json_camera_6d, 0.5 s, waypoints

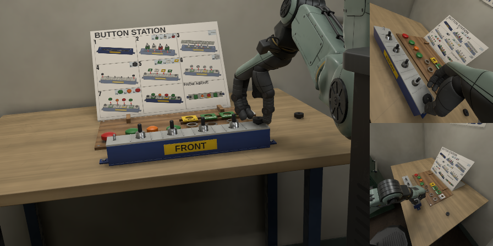R 163 -21 943, 7 95 29, -55 -21 81, 40, tips 12 24 149, 30 83 150, 8 82 150, -13 48 80. Base. Camera 331, -7 -95 -29
{"arm": {"position": [0.163, -0.021, 0.943], "rotation": [-0.830, 0.216, -0.515, -0.554, -0.207, 0.806], "gripper": 0.040, "thumb": [0.012, 0.024, 0.149], "index": [0.030, 0.083, 0.150], "middle": [0.008, 0.082, 0.150], "ring": [-0.013, 0.048, 0.080]}, "base": [0.000, 0.000, 0.000]}

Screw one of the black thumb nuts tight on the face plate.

{"arm": {"position": [0.142, -0.023, 0.956], "rotation": [-0.831, 0.214, -0.513, -0.552, -0.209, 0.807], "gripper": 0.032, "thumb": [0.025, 0.032, 0.148], "index": [0.030, 0.083, 0.150], "middle": [0.008, 0.083, 0.150], "ring": [-0.013, 0.049, 0.079]}, "base": [0.000, 0.000, 0.001]}
